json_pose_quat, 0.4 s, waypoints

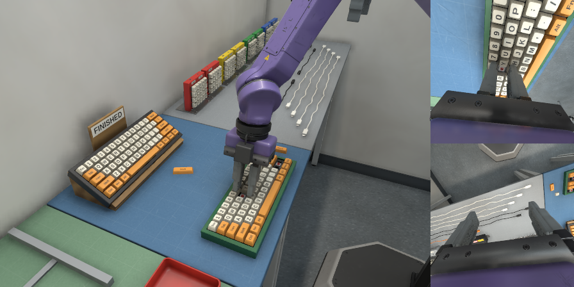R 353 -59 1146, 0 0 -100, 0 100 0, 94. L 418 417 865, -2 17 -99, -99 -12 -1, 22. Camera 195 877 1320, 45 -69 -56, -84 -54 0
{"right": {"position": [0.353, -0.059, 1.146], "rotation": [0.000, 0.000, 1.000, 0.001], "gripper": 0.094}, "left": {"position": [0.418, 0.417, 0.865], "rotation": [0.059, -0.746, 0.660, 0.063], "gripper": 0.022}}

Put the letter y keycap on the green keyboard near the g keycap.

{"right": {"position": [0.353, -0.058, 1.146], "rotation": [0.000, 0.001, 1.000, 0.001]}, "left": {"position": [0.422, 0.417, 0.869], "rotation": [0.042, -0.748, 0.661, 0.033], "gripper": 0.029}}
